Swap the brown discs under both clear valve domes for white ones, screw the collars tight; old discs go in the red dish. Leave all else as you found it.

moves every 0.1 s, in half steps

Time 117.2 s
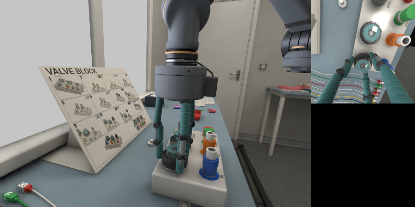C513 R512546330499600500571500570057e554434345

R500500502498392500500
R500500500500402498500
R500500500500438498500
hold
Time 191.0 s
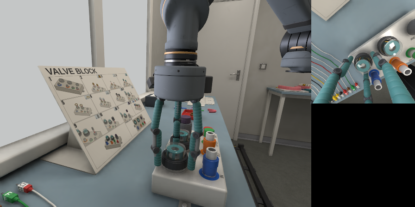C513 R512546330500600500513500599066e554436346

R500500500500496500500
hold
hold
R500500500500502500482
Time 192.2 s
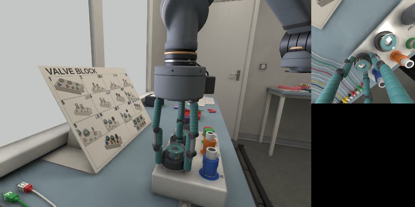C513 R512546330500600500544500590057e554436346

R500500500502612500500
R500500500502612500500
R500500500502612500500
R500500500502612500500
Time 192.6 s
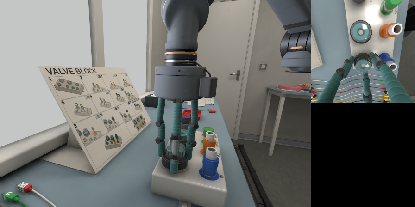C513 R512546330500600499596501528057e554435346

R500500500504610498500
R500500500504610498500
R500500500504612498500
R500500500502612498500
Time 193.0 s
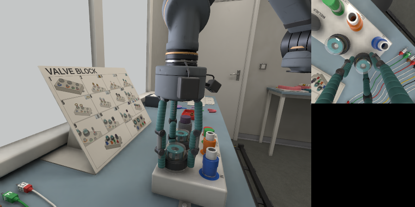C513 R512546330499600499586500448057e554434346

R500500500502612496500
R500500500502612496500
R500500498502612496500
R500500498502612496500
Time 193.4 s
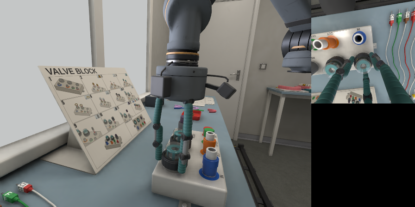C513 R512546330498600500520500402057e554433345

R500500498500612496500
R500500498500612496500e496506500
R500500498500612496500
R500500498500612496500
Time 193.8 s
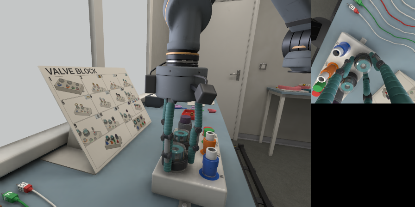C513 R512547330498600500441499419057e554433344

R500500498500612496500
R500500498498612498500
R500500498498614498500
R500500498498614498500
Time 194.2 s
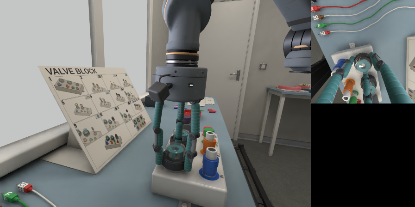C513 R512547330499600501401499489057e553433343

R500500498498612498500
R500500498498612498500
R500500498498612500500
R500500498500612500500
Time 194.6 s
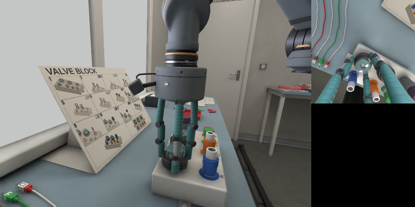C513 R512547330500600501425499566057e552432341

R500500498500604500500
R500500498500568500500
hold
R500500500500504500500
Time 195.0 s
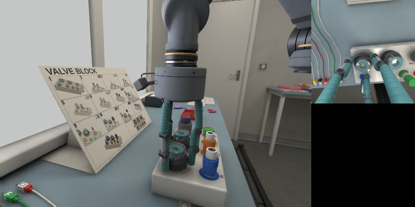C513 R512547330500600500465500594057e552432341

hold
R500500500500498500500
R500500500500488500500
R500500500500480500500
R500500500500484500500
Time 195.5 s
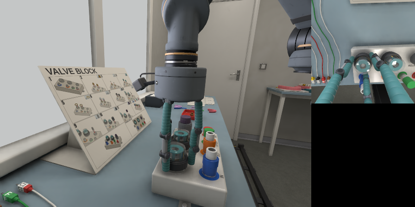C513 R512547330500600500459500591057e552432341

hold
hold
R500500500500500500510
R500500500500500500509
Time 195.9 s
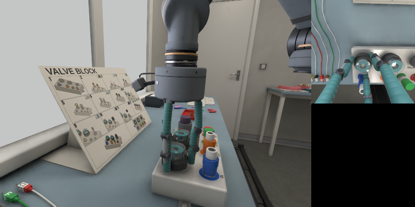C513 R512547330500600500456500590058e552432341

hold
hold
R500498498498492500500
R500490500498456500500
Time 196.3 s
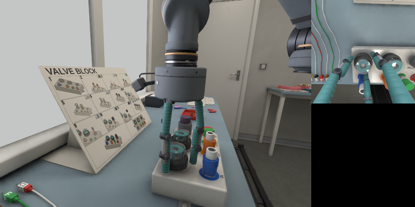C513 R512547330500600500454500589066e552432341

R498482500500416500500
R500480500500398500500
R500482500500394500500
R500488502498392500500
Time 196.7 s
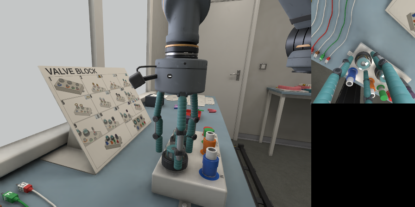C513 R512543330500600500408500540066e554430342

R500494500498392500500
R500500500500394500500
R500500500500394500488
R500500500500392498500
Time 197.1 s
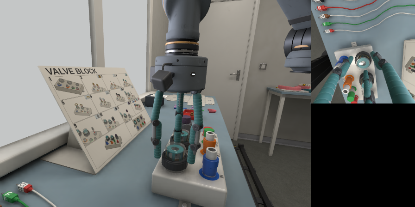C513 R512542330500600500407500462065e555430343

R500500500498392500500
R500500500498394500500
R500500502498402500500
R500500500500436500500
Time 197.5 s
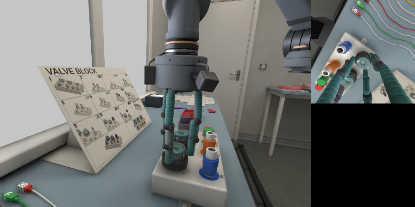C513 R512542330500600500460500408054e555431344

hold
hold
hold
R500500500500500500479
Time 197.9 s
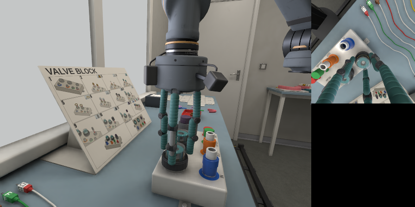C513 R512542330500600500470500405054e555431344

hold
hold
R500500500500502500500
R500496500
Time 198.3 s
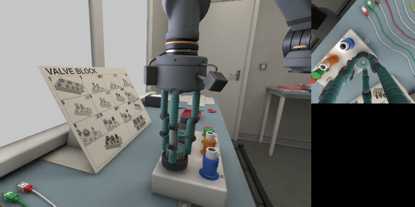C513 R512542330500600500470500405043e555431344

R500494500500506500500
R500492500500528500500
R500492500500552500500
R500492500500564500500
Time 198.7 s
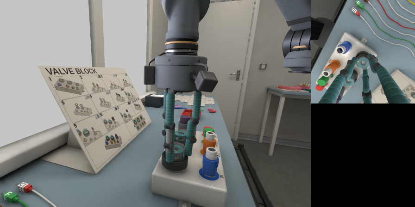C513 R512542330500600500446500416043e555431344

R500492500500568500500e502500504
R500492498500568500500
R500492500500564500500
R500492498500542500500
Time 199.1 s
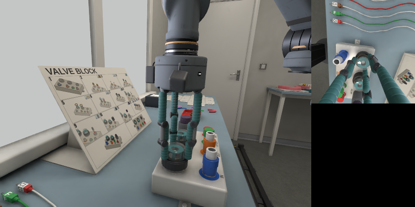C513 R512542330500600500415500448043e555431344

hold
hold
hold
R500496498
R500500498500504500500
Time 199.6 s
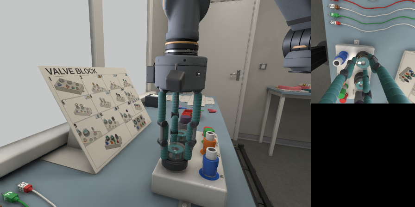C513 R512542330500600500414500449043e555431344

R500502498500498500500
R500502498500492500500
R500502498500482500500
R500502498500468500500
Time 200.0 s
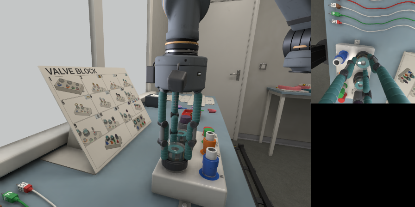C513 R512542330500600500417500445043e555431344

R500502498500460500500
R500502498500456500500
R500502498500454500500
R500502498500454500500
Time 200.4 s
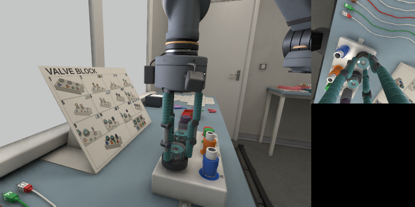C513 R512542330500600500437500423043e555431344

R500502498500456500500
R500502498500458500500
R500502498500458498500
R500502498500456500500
